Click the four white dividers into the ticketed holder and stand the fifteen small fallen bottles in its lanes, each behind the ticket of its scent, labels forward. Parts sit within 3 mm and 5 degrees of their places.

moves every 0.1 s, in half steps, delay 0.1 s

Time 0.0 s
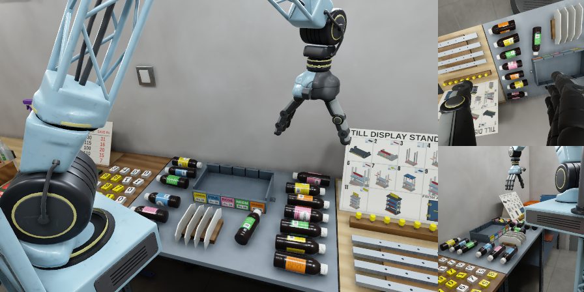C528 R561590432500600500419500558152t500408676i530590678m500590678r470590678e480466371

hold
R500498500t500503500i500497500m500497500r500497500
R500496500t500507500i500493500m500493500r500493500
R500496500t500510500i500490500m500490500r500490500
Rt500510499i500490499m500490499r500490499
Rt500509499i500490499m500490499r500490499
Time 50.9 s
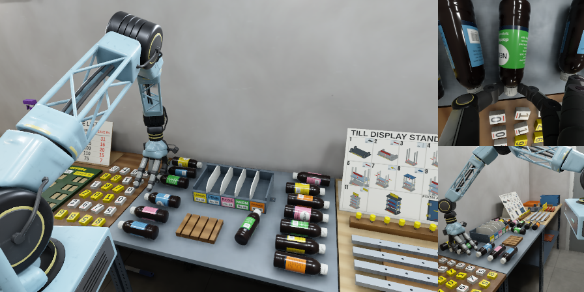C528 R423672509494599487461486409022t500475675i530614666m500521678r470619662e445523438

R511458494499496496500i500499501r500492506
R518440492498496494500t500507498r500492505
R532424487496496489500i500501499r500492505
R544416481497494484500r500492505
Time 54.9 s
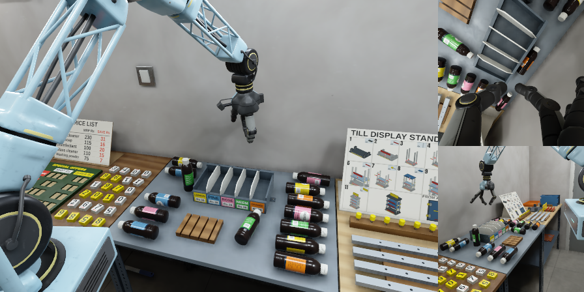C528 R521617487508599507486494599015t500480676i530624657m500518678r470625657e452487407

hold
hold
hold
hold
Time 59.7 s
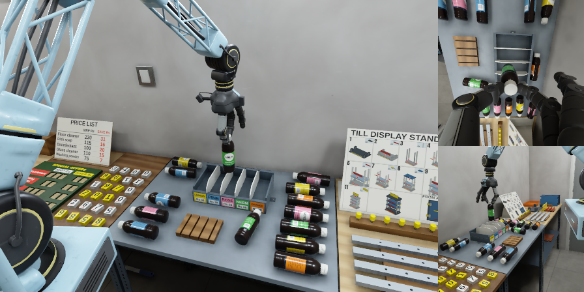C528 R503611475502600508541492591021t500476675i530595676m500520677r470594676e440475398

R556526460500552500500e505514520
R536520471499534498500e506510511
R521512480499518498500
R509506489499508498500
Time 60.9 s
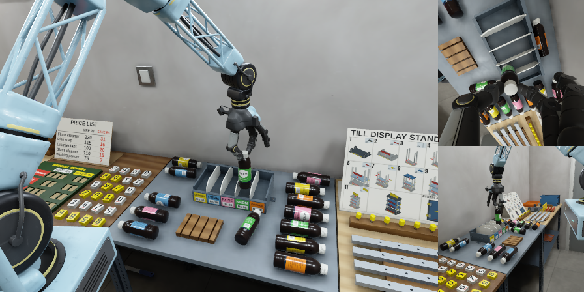C528 R515624466505600506570492571021t500476675i530595676m500520677r470594676e444480404

R499542496
R499528496
R499518498
R500510500
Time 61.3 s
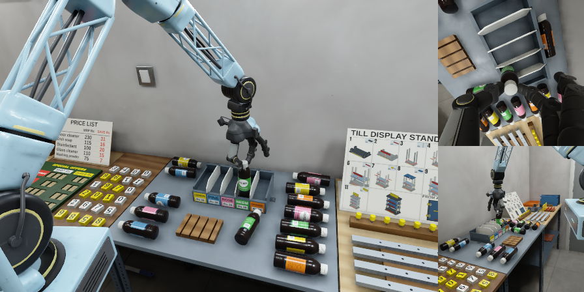C528 R514633465505600506570492571021t500476675i530595676m500520677r470594676e447484407

R500506500
hold
hold
hold
R500498500
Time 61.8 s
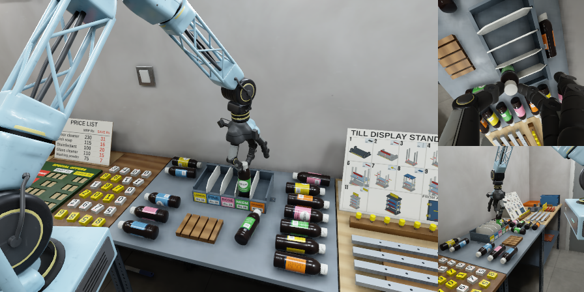C528 R514634466505600506570492571021t500476675i530595676m500520677r470594676e447485407

R499494498
R501494497
R501494497
R500498500
R500502500
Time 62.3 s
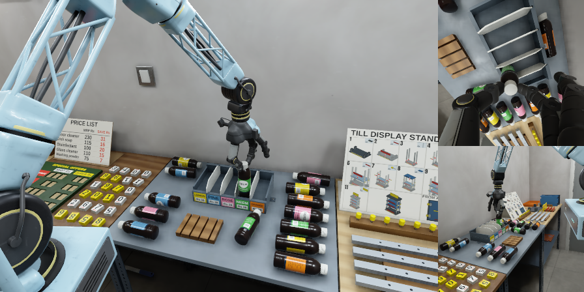C528 R514633465505600506570492571021t500476675i530595676m500520677r470594676e447484407

R500504500
R500504500
hold
hold
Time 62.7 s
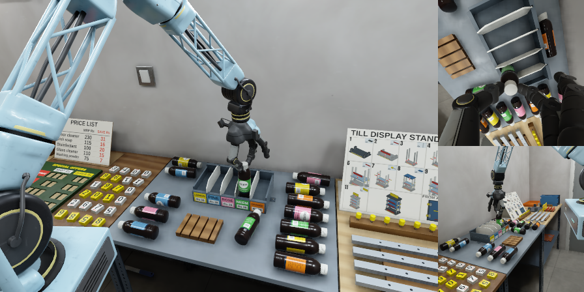C528 R514634465505600506570492571021t500476675i530595676m500520677r470594676e447485407

R499506498t500507498m500490497
Rt500499500m500499500
Rm500501500
R500504500t500499500
R500494500t500499500
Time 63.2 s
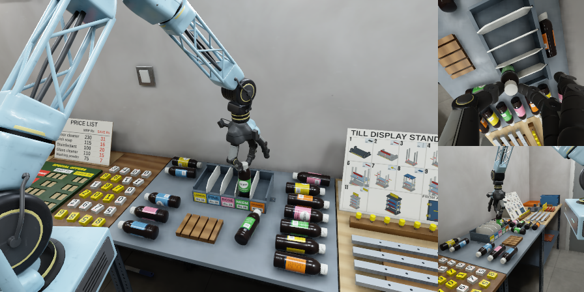C528 R514634465505600507570492571023t500475675i530595676m500522678r470594676e447485407

R502480499i500502499r500502499
R516462497500498500500t500496500i500504498m500504500r500504498
R537454491497496499500t500495500m500505500
R574476483496488495500
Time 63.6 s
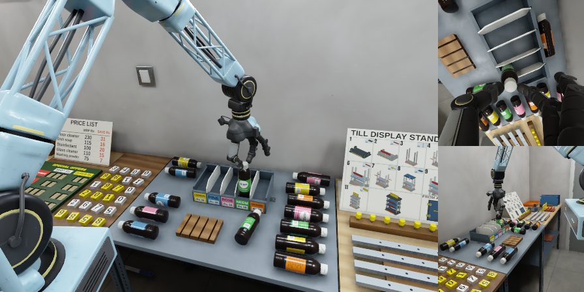C528 R516630465505600507570492571026t500474675i530596675m500523678r470595675e447483406

R605506479495482491500t500498500i500513493r500514493
R621532476497478491500i500519489r500518490
R621544476497478491500i500519488r500516490
R616554473498478488500i500514490r500515489
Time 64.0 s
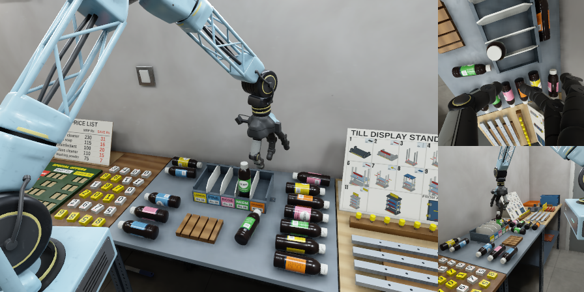C528 R536630461509599504560491579034t500470675i530608669m500528678r470608669e456488405

R612562476497478486500i500509493m500501500
R610566477497478486500i500506495
R609570478500478487500r500504497
R606574476502478487500i500502498
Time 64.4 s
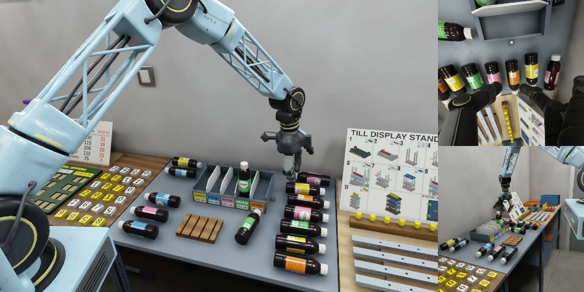C528 R561642456517599504546489588035t500470675i530623659m500528678r470622659e472501406

R600576476500480487500
R576570482501486491500
R550558491502492493500
R523532494
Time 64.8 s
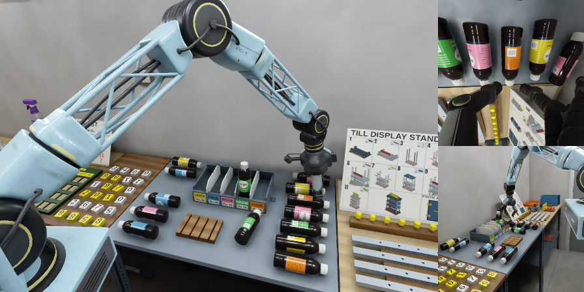C528 R582658451523597506532487594035t500470675i530624657m500528678r470625657e488517404

R506510500
hold
hold
R502518499
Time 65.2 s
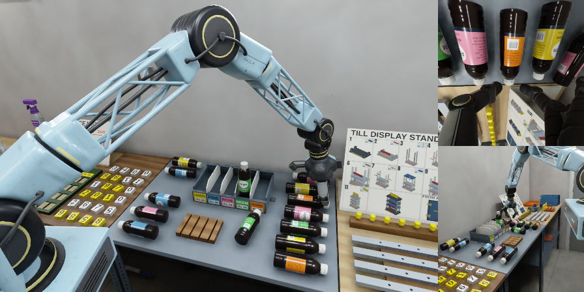C528 R585662451525597507531486594035t500470675i530624657m500528678r470625657e490520404

R506536500t500501500m500499500
R511546501m500498500
R511540501t500504499i500496503m500494498r500497502
R504526501t500502500i500501500m500498500r500500499
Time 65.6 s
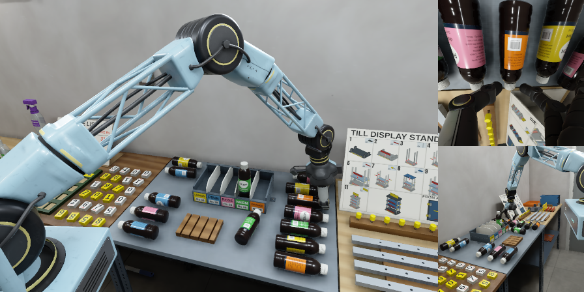C528 R586668451524597507531486594034t500470675i530625657m500528678r470625657e493525405

R501512502t500504501i500501499m500496501r500501499
R500502500t500503501
Rt500504500m500496500
Rt500501499m500498499
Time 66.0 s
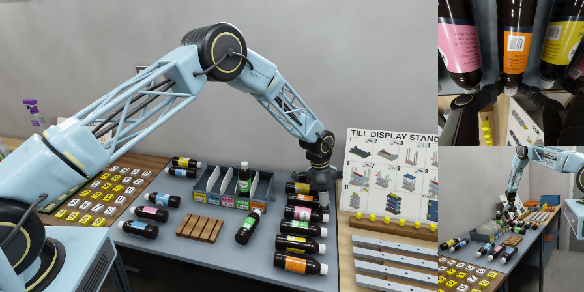C528 R587672451525597507531485594027t500474676i530624657m500524678r470625657e494528405

Rt500504499i500498502m500493498r500497503
Rt500507498i500494505m500489497r500493506
Rt500508498i500493506m500488496r500493506
R498498501i500492506r500492506
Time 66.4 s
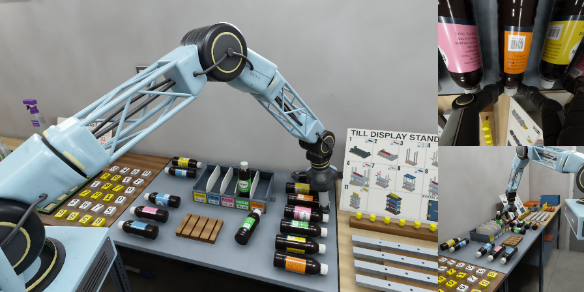C528 R587672451525597507531485594022t500475676i530621660m500521678r470621660e494528405

R496490501501500502500t500508498i500492506r500492506
R494478502501498504500i500492506r500492506
R491456503503496509500i500492505r500492505e499474484
R483438506503496516500i500492505r500492505e503464472
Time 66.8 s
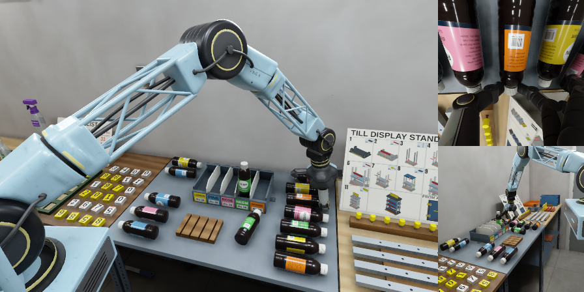C528 R586669451523597508530486594021t500476676i530612667m500521678r470612667e494527404

R472422510507494525500i500492505r500492505e512460456
R460414514508494535500i500492505r500492505e518466447
R447420518507494538500i500492504r500492504
R435428526506494536500i500492504r500495502
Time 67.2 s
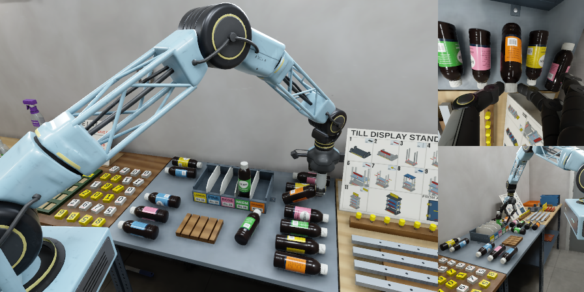C528 R579653453503599513529487595022t500476676i530602673m500521678r470602673e495519396

R427446527503494528500i500494503r500497501
R427460527500496519500i500496502r500496502
R430474524498498507500
R439480521494500496500
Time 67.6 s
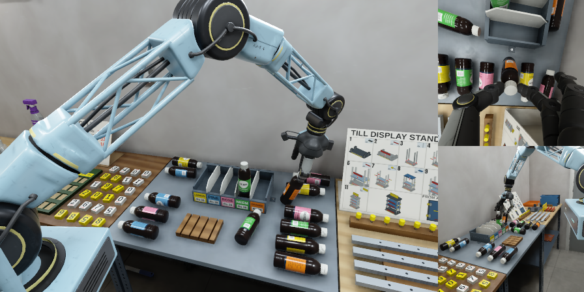C528 R563642459486598514527490596022t500476676i530595676m500521678r470597676e494513393

R453480516493500486500
R466480512494500481500
R479484507494500481500
R490488501495500485500
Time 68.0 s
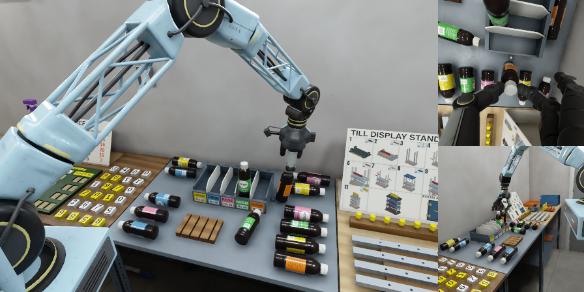C528 R554639462497600510526492596022t500476676i530595676m500521678r470595677e483504397

R494492502
hold
R500498500498500501500
hold
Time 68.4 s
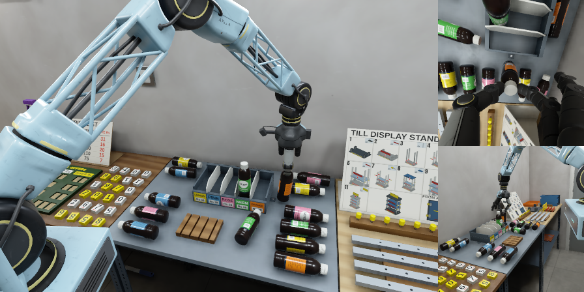C528 R554638462502600508526492596022t500476676i530595676m500521678r470595677e478500400

hold
R500492500500510500500t500509497m500487496r500501499
R498484501499522498500t500514495i500501500m500480493
R493474504499540498500m500479492
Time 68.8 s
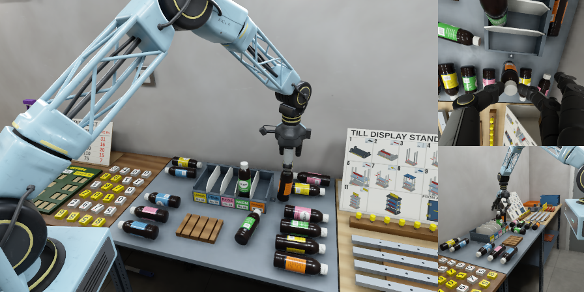C528 R554637463502600507531493595021t500476676i530595676m500521678r470595676e478501400

R489464506499558498500t500515495i500499500
R488460508497572497500i500499500m500479492
R487460511497578497500
R484464514497582499500
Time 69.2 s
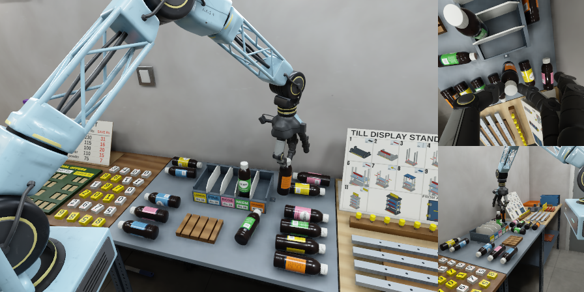C528 R551630464506600504569493572020t500477676i530595676m500521678r470595676e469497405

R482468515496582499500
R480472515496582499500
R477474520496584499500
R477476520496586499500
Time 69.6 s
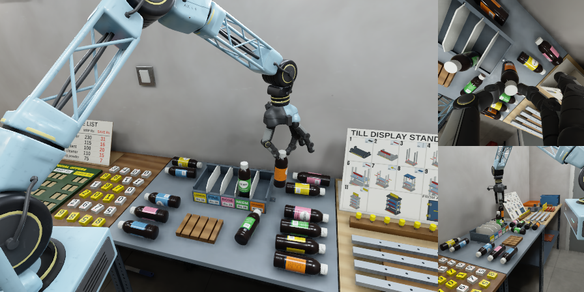C528 R547623467507600498598493518020t500477676i530595676m500521678r470595676e459497414

R477480520496586501500
R476480523496586501500
R477482525496586501500
R477484527498586501500
